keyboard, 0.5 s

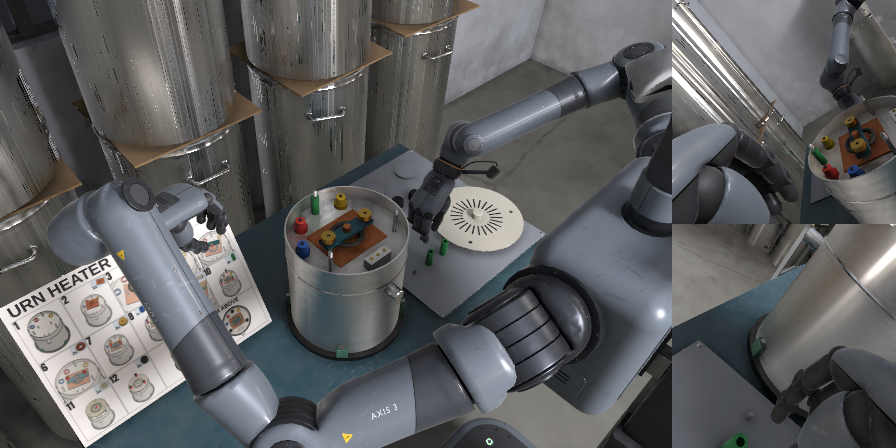R 212 896 880, 0 100 0, -70 0 -72, 15, tips 17 24 124, 25 68 125, 6 44 75, -13 40 67. L -197 619 598, 18 94 30, -49 35 -80, 20, tips 17 -29 123, 25 -65 125, 6 -65 124, -14 -66 121. Base. Camera 991, 0 70 71, 100 0 0

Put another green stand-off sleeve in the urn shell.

R> d3 f12 s6 x1
